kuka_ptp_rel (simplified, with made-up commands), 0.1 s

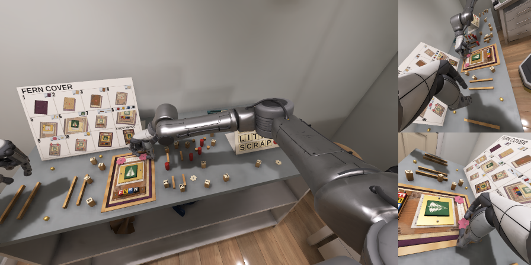R joints 74 31 -80 98 69 -43 29, 614 112 16, -13 10 -99, 49 87 3, 16, tips 16 28 122, 18 73 124, 7 48 73, -11 45 65. L joints 91 105 -96 120 127 -46 -43, 500 421 153, 0 0 -100, -50 87 0, 11, tips 15 -31 134, 17 -69 136, 7 -47 80, -11 -44 71. Torso joints 654. Base. Head -13 41. Camera 137 -17 540, 73 -17 -66, -23 -97 0

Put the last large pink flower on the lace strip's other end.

R: GRIP(1.2)
L: GRIP(10.9)
